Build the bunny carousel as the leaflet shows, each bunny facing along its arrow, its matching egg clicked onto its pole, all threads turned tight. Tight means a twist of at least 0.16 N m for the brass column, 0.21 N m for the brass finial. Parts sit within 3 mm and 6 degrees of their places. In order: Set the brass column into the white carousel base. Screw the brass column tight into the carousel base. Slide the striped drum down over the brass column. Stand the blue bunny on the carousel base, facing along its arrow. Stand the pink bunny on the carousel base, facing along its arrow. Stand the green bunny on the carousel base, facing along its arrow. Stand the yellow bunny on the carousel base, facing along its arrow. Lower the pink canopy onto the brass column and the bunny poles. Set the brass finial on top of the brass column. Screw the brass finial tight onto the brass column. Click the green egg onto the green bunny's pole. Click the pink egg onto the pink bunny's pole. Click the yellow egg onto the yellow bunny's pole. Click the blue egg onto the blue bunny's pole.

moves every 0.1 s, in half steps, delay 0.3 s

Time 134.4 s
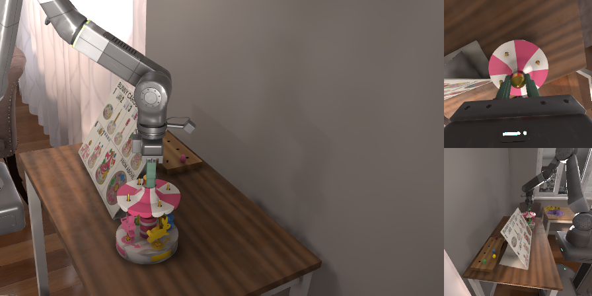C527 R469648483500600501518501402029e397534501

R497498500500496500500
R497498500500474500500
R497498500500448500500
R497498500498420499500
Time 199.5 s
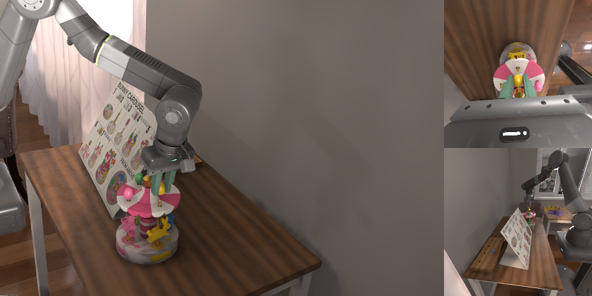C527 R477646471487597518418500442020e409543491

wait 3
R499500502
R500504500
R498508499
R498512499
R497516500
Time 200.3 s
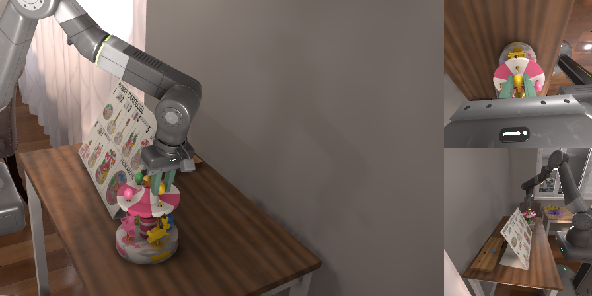C527 R477646472487597518418500442020e409543491

R497516500
R497516500
R499516502
R499516502
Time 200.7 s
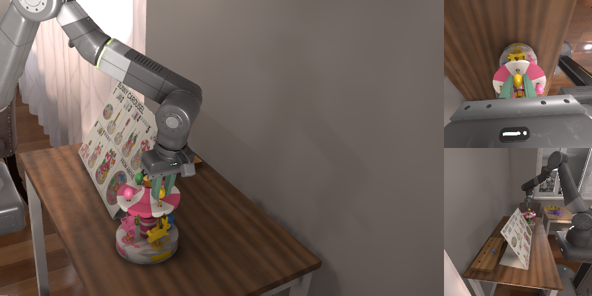C527 R477649471487597518418500442020e411544490

R497512500
R497506500
hold
hold
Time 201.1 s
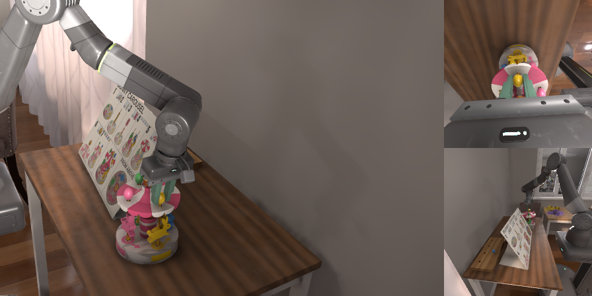C527 R477653471487597518418500442020e412545490

R497504500
R497508500
hold
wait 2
R499498502
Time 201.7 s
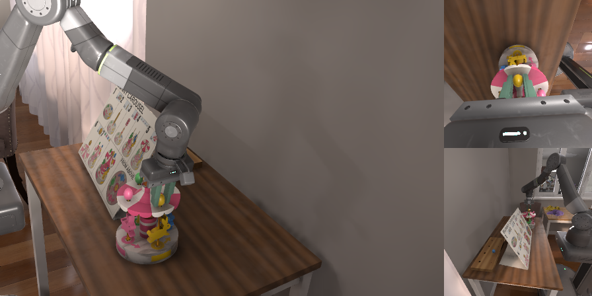C527 R477654471487597518418500442020e413545490

R499490502
R497484503
R496482502
hold
hold
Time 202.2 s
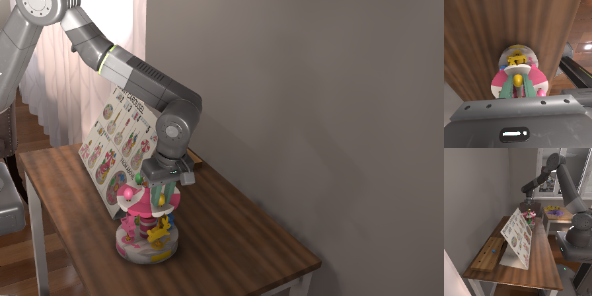C527 R477653471487597518418499442020e413545490

hold
R499504502
R499510502
R499512502
R497508500
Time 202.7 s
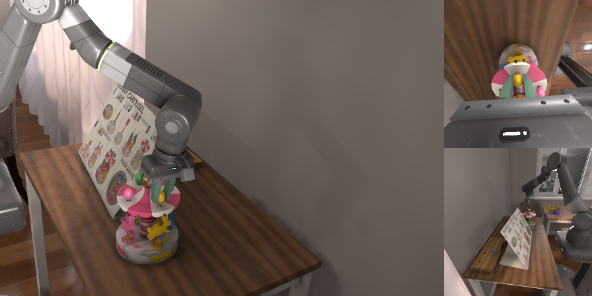C527 R477652471487597518418499442020e412544490

hold
hold
hold
R499498502501500498514
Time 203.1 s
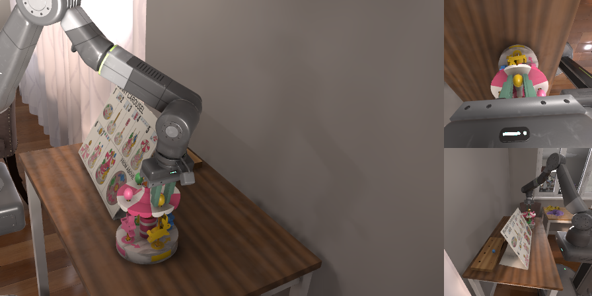C527 R477654471486597518418499442020e413545490

hold
hold
hold
hold
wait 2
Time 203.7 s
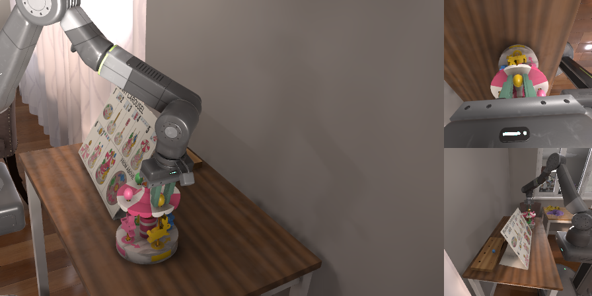C527 R477654471487597518418500442024e413545490

hold
R497474500
R497446503
R501422514
R508416535498496499500
R518434566497492500500
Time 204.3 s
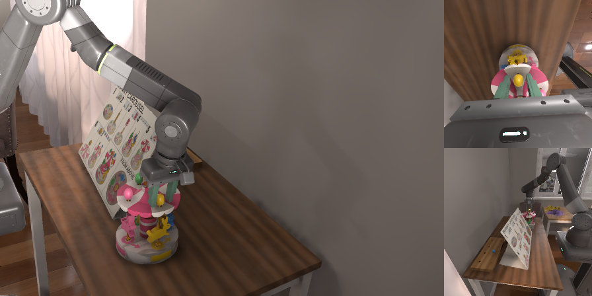C527 R477652471487597519418500442034e412544490

R528460595497490500500
R536488611500488500500
R536506614501486498500
R535520613498486499500
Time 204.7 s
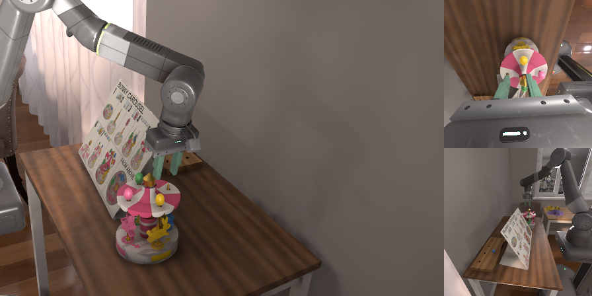C527 R479636479487598517420500440034e406540495

R533524612498488499500
R532528613500488497500
R531526610500488497503
R525526613500488497500
